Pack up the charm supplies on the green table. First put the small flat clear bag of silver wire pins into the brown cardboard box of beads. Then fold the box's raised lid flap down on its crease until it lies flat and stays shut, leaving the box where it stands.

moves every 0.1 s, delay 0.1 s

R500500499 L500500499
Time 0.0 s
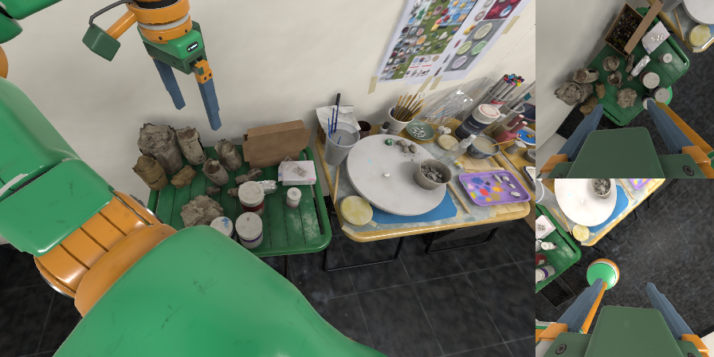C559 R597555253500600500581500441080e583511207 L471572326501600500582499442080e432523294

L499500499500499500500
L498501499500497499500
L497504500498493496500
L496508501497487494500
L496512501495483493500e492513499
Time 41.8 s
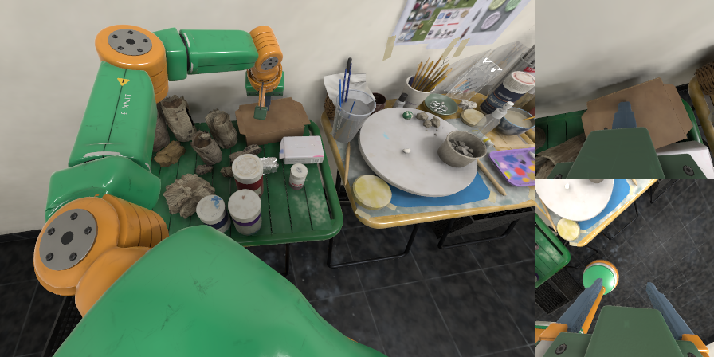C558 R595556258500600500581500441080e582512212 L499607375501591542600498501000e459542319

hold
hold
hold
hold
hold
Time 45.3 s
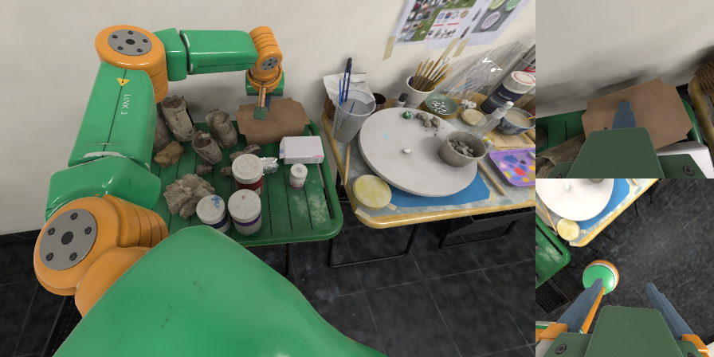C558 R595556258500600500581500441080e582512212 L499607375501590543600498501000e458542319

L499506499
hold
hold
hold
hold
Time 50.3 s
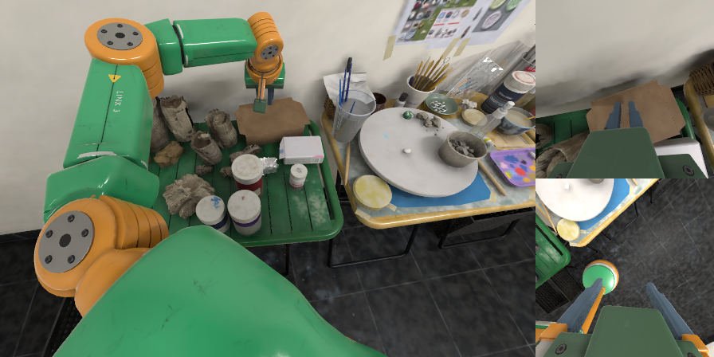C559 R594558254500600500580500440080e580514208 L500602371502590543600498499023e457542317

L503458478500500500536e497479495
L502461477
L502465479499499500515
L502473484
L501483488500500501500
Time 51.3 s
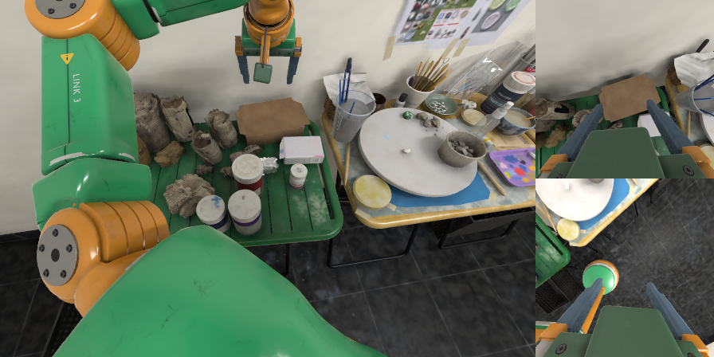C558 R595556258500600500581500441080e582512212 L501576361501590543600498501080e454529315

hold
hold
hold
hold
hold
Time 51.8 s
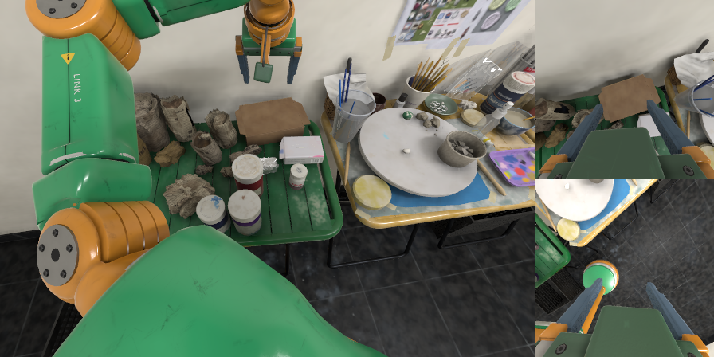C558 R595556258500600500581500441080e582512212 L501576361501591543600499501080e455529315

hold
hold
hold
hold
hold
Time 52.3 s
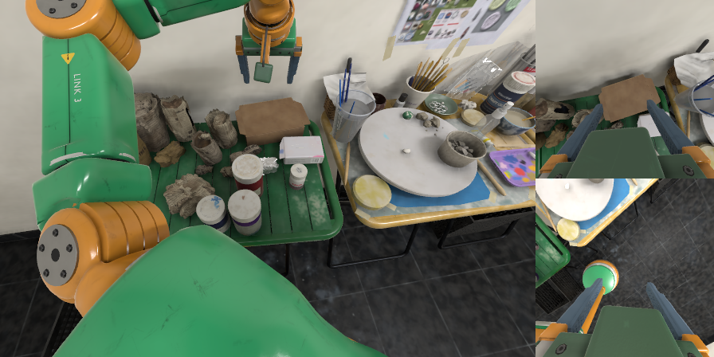C558 R595556258500600500581500441080e582512212 L501576361501591543600499501080e454529315

hold
hold
hold
hold
hold
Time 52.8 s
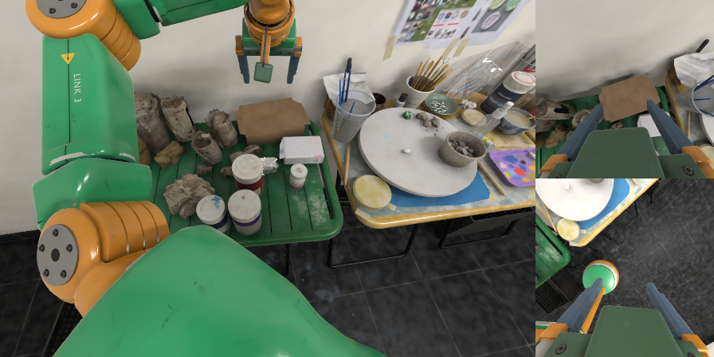C558 R595556258500600500581500441080e582512212 L501576361501591543600499501080e454529315

hold
hold
hold
hold
hold
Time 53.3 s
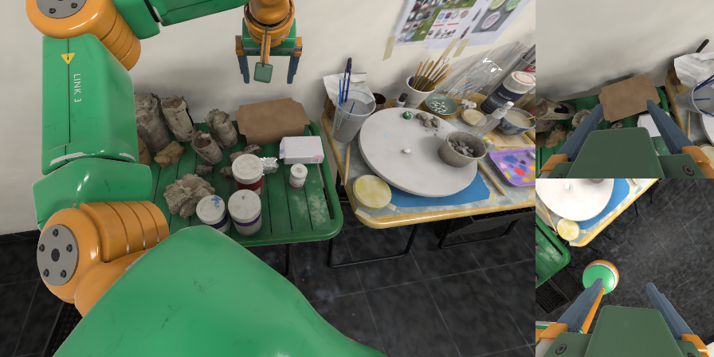C558 R595556258500600500581500441080e582512212 L501576361501591543600499501080e454529315

hold
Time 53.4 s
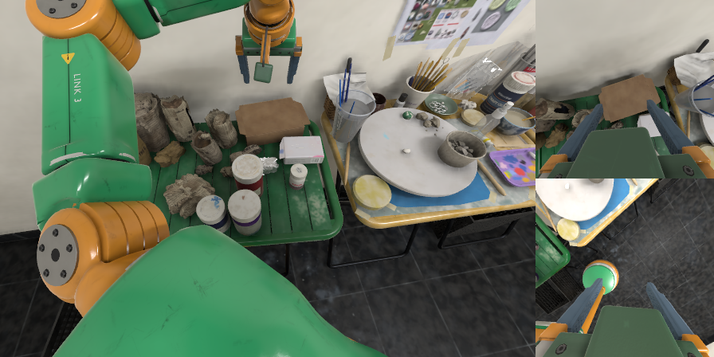C558 R595556258500600500581500441080e582512212 L501576361501591543600499501080e454529315

hold
hold
hold
hold
hold
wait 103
done
